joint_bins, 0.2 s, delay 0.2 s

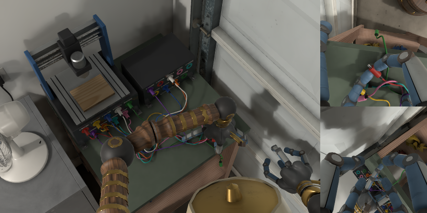R joints 107 70 -134 136 -10 -34 -43, 545 -348 897, 85 17 -50, -34 90 -27, 61, tips 0 -40 179, 41 0 179, 0 41 179, -40 0 179. L joints 6 68 -91 77 68 -85 66, 665 -133 828, 1 1 -100, -99 11 -1, 10, tips 0 14 162, 121 0 174, -1 -15 162, -132 -6 168. Torso joints 355. Base. Camera 4 114 2301, 50 -2 -87, -9 -100 -3

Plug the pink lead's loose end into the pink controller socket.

128 128 128 128 128 128 128 81 128 128 128 128 128 128 128 128 128 128 128 128 128 128 128 128 128 128 128 41 128 129 128 131 128 126 128 128 128 126 129 126 128 128 128 128
